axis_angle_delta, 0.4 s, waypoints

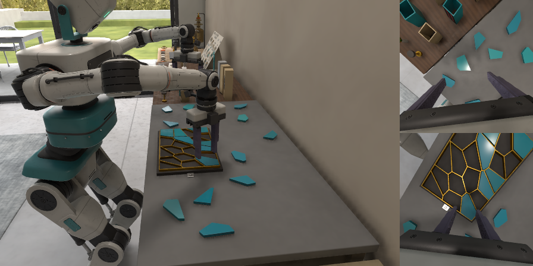R 518 -102 64, 0 1 -100, 76 65 0, 58. L 390 420 141, 0 -1 -100, 93 -37 0, 128. Base. Camera 573 -956 568, -8 89 -45, 100 9 0

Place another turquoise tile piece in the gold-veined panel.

right position: 1.8 -12.5 -0.1; rotation: -0.01 0.00 1.00 26.5
left position: 0.0 0.0 0.0; rotation: 0.50 0.02 -0.86 0.8
base: 0.0 0.0 0.0
